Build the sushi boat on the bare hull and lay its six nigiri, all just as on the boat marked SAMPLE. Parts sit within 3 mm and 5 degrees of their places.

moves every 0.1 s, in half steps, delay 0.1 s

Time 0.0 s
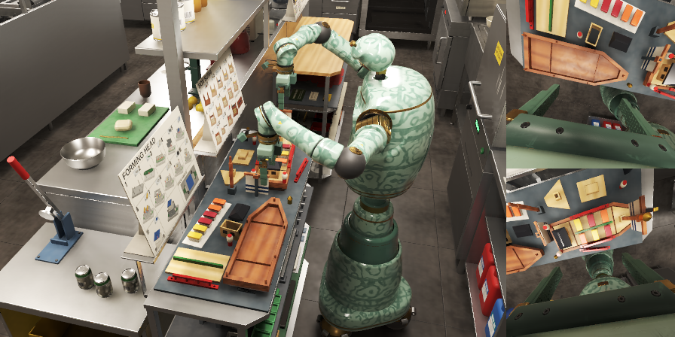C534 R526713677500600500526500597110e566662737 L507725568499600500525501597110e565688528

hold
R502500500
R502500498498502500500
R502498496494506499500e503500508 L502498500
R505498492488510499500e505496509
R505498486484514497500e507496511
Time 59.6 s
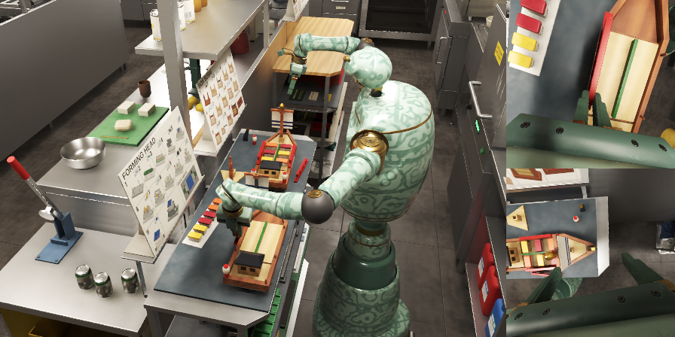C534 R536727741474597502508500600110e619688755 L480771546505598520597500475009e539704499

hold
hold
L502502500
L504506502
L504510502
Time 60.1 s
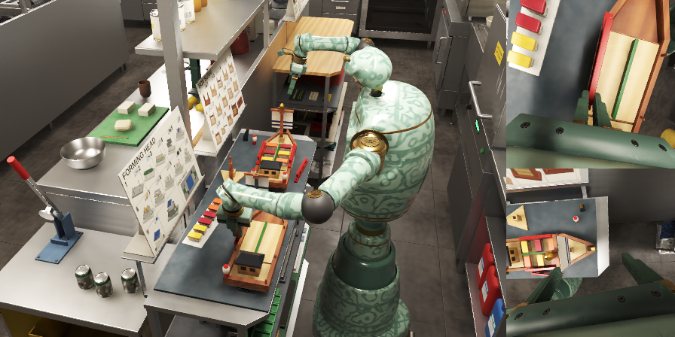C534 R536727741474597502508500600110e619688755 L480772546505598520597500475009e539704499

L500510500
L500510500
L500510500
L502510500
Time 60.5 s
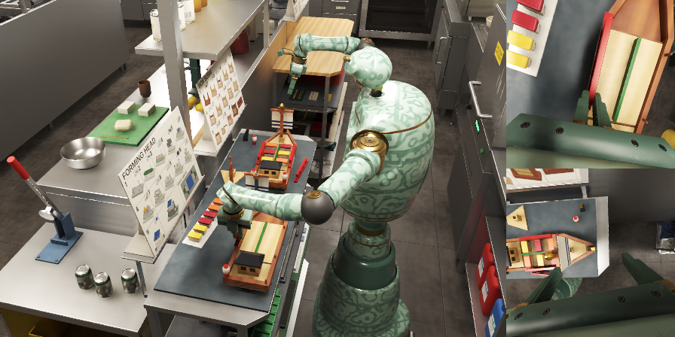C534 R536727741474597502508500600110e619688755 L480774546505598521597500475009e539705499

L502512500
L500512500
L500512500
L500510500
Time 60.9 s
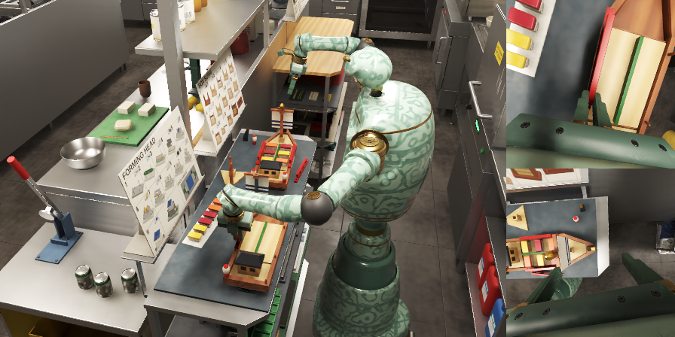C534 R536727741474597502508500600110e619688755 L480776546505598521597500475009e539706499

hold
hold
hold
L502496500
L502484500500500500500
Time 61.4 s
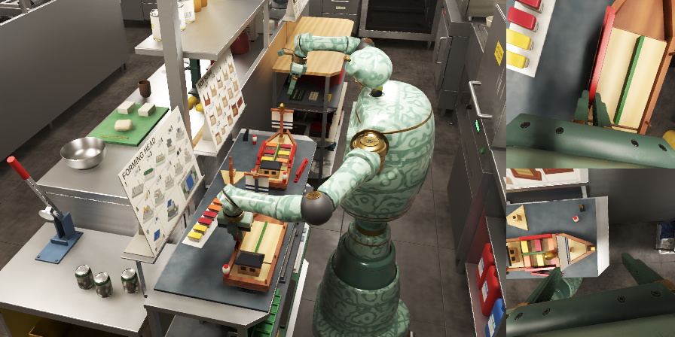C534 R536727741474597502508500600110e619688755 L480776546505598521597500475009e539706499

L500474500
L500474498
L499484490496500502500
L496494482492502503500
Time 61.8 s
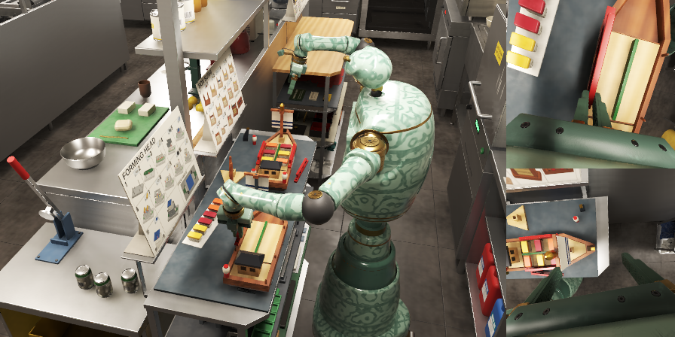C534 R536727741474597502508500600110e619688755 L480772546505598520597501475009e539705499

L494498479490502501500
L494498481490502501500
L497498488
hold
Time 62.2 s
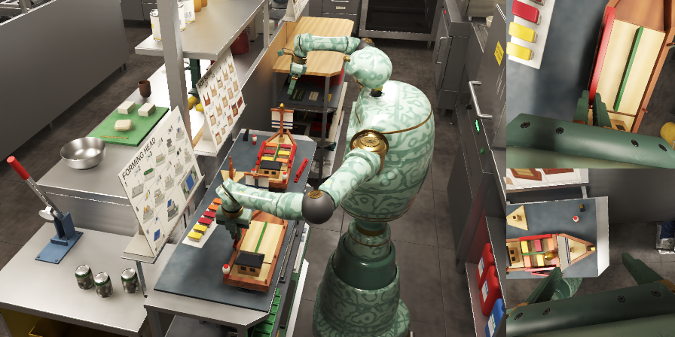C534 R536727741474597502508500600110e619688755 L479772542504599513596500473009e539704499

hold
hold
L500502500498498500500
L500508500e498494502
L502510500
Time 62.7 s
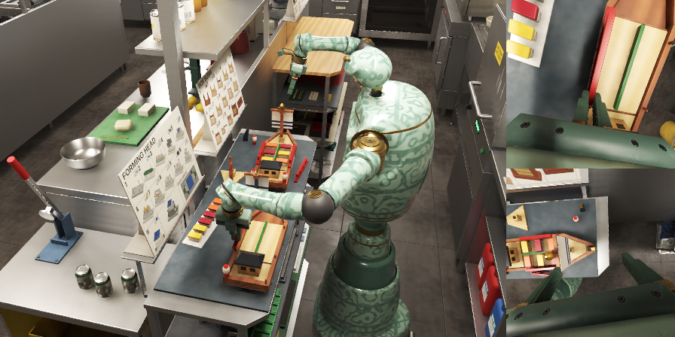C534 R536727741474597502508500600110e619688755 L479772541504599512597500474009e539704499

L502510498
L502510498
L500510500
L500510500
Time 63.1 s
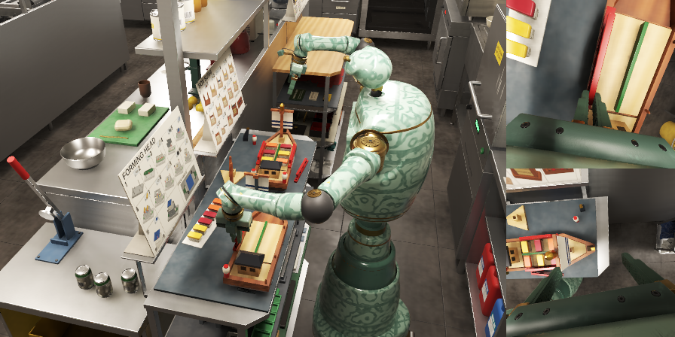C534 R536727741474597502508500600110e619688755 L479775541504599512597500474009e539704499

L500510500
L500508500
L502508500
L502508500
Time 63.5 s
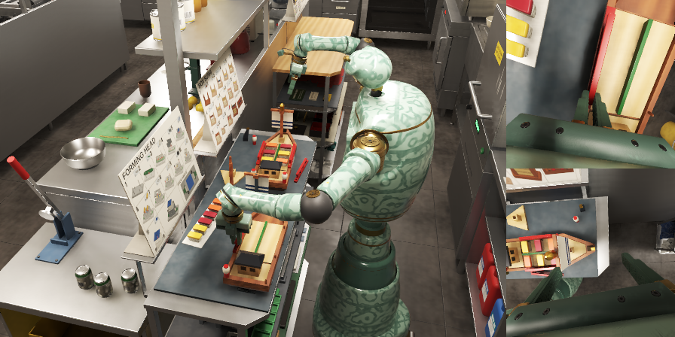C534 R536727741474597502508500600110e619688755 L479777541504599512597500474009e538705499

hold
hold
L500500500500500500500
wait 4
L500500500500500500536
hold
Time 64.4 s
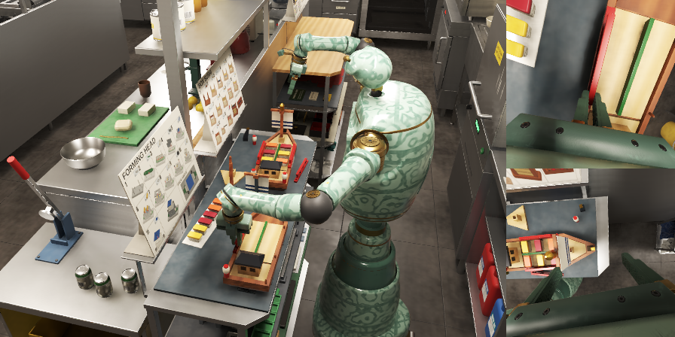C534 R536727741474597502508500600110e619688755 L479777541503599512597500474009e538705500

hold
hold
hold
hold
L500486498
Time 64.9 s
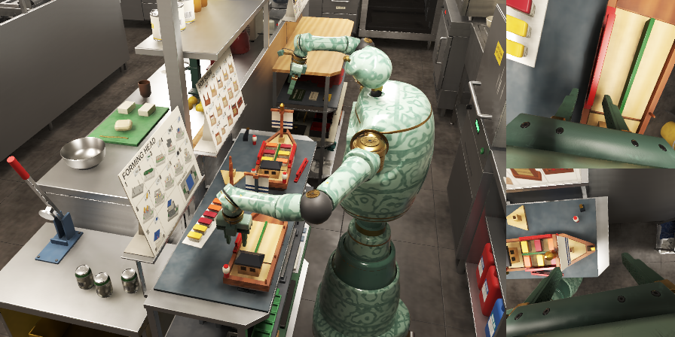C534 R536727741474597502508500600110e619688755 L479777541503599512597500474045e538705500

L501462494
L499446510500506504500
L498444540501518510500
L499456576501528514500
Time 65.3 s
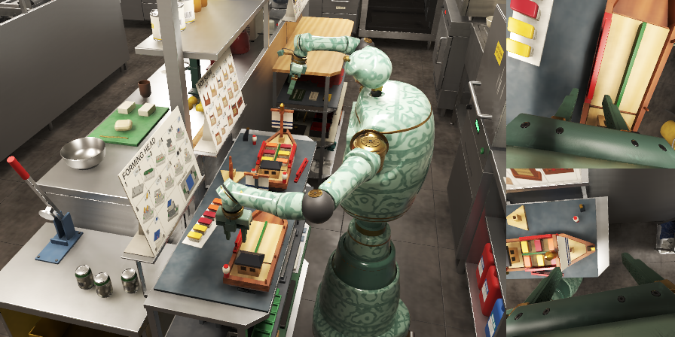C534 R536727741474597502508500600110e619688755 L479771542502599512596501473045e539703499

L498474608499532516500
L501486627499532516500
L504490631499530516500e447490551
L504488631496532518500e442486563
